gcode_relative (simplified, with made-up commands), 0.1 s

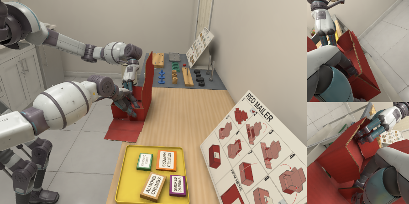R 729 -99 911, 57 0 -82, 8 100 5, 0, tips 21 46 153, 30 66 154, 6 68 155. L 686 128 893, 14 -10 -98, 7 99 -9, 36, tips 21 -31 153, 29 -86 154, 6 -88 154. Base. Camera 848 -1011 1460, -3 88 -47, 100 4 3

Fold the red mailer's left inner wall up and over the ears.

T1 G91 G1 X0.0 Y0.0 Z0.0 A0.0 B0.0 C0.0 S0.0
T1 M100 (middle) -0.1 0.9 0.4
T2 G91 G1 X0.0 Y0.0 Z0.0 A0.0 B0.0 C0.0 S32.6
T2 M100 (middle) 0.1 1.2 0.0
